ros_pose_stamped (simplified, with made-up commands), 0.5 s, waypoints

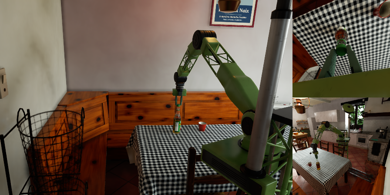R 975 -243 991, 0 0 -100, -44 -90 0, 30. Base. Camera -512 914 1594, 84 -47 -28, -48 -87 3
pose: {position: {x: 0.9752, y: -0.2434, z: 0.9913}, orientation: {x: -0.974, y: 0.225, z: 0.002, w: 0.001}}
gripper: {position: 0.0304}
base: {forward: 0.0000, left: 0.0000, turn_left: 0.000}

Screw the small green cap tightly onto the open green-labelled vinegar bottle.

pose: {position: {x: 0.9761, y: -0.2445, z: 0.9794}, orientation: {x: -0.974, y: 0.229, z: 0.000, w: 0.001}}
gripper: {position: 0.0246}
base: {forward: -0.0001, left: 0.0000, turn_left: 0.000}
